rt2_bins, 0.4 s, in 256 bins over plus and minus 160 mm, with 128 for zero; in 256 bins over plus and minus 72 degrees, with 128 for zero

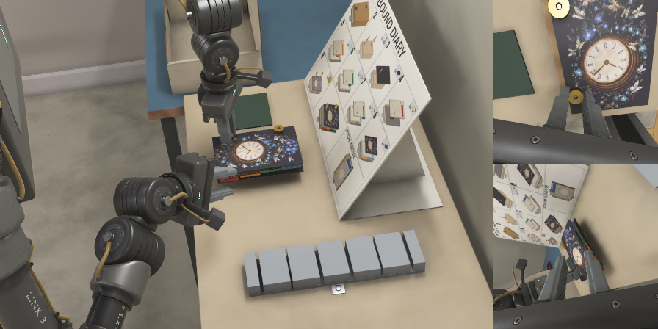R 425 -57 141, 70 50 -52, -35 -40 -85, 25. L 472 149 66, 1 0 -100, -52 -85 -1, 19. Base. Camera 279 -1019 1100, 14 71 -69, 96 -27 -9

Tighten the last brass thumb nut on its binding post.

0 128 128 128 128 128 128 197 128 129 128 128 129 47 255 128 128 128
